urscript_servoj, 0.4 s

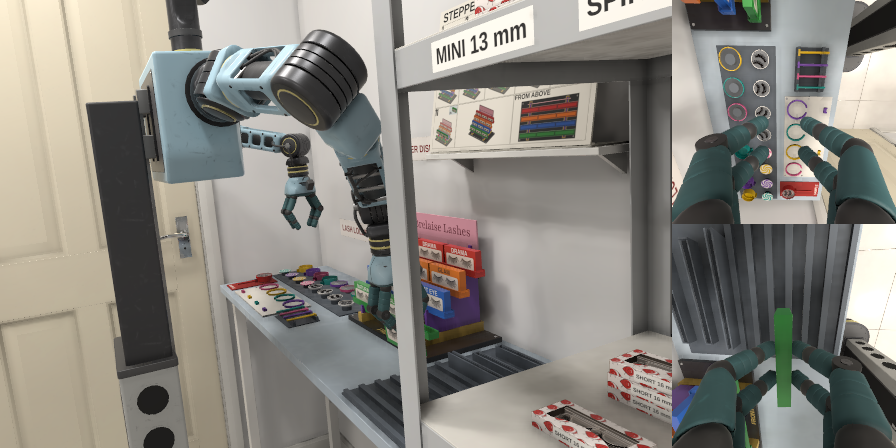R joints 62 84 -108 126 -130 53 57, 309 -325 132, 12 0 -99, -99 0 -12, 11, tips 19 -14 130, 19 13 130, -19 13 130, -19 -14 130. L joints 73 78 -91 126 -104 77 -131, 368 293 245, 1 0 -100, -100 -1 -1, 32, tips 19 24 131, 19 -24 132, -19 -25 132, -19 24 131. Torso joints 901. Base. Camera -145 -1118 451, 39 91 -14, 91 -41 -9
servoj([1.0789, 1.4703, -1.8809, 2.2027, -2.2763, 0.9179, 0.9879]) # right
rq_move(230) # right
set_thumb([0.019, -0.014, 0.130]) # right
set_index([0.019, 0.013, 0.130]) # right
set_middle([-0.019, 0.013, 0.130]) # right
set_ring([-0.019, -0.014, 0.130]) # right
servoj([1.2660, 1.3626, -1.5924, 2.1912, -1.8191, 1.3436, -2.2784]) # left
rq_move(182) # left
set_thumb([0.019, 0.024, 0.131]) # left
set_index([0.019, -0.024, 0.132]) # left
set_middle([-0.019, -0.025, 0.132]) # left
set_ring([-0.019, 0.024, 0.131]) # left
set_torso([0.901])
set_base([0.000, 0.000, 0.0000])

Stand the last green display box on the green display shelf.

servoj([1.1221, 1.1245, -1.8575, 2.1409, -2.3717, 1.0513, 1.2799]) # right
rq_move(255) # right
set_thumb([0.019, -0.005, 0.126]) # right
set_index([0.019, -0.002, 0.124]) # right
set_middle([-0.019, -0.001, 0.124]) # right
set_ring([-0.019, 0.001, 0.124]) # right
servoj([1.2661, 1.3639, -1.5923, 2.1920, -1.8185, 1.3433, -2.2788]) # left
rq_move(183) # left
set_middle([-0.019, -0.024, 0.132]) # left
set_base([0.000, 0.000, 0.0001])
